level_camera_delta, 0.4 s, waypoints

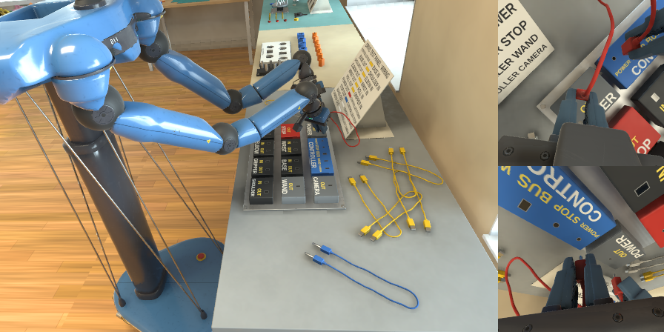R 209 704 1141, 31 87 38, -78 0 63, 15. L 218 704 1253, 26 86 -43, -86 0 -52, 15. Base. Camera 807, -6 60 80, 100 9 0

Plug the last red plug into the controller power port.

R500507499500500500486 L499507500500500500485 B500500500
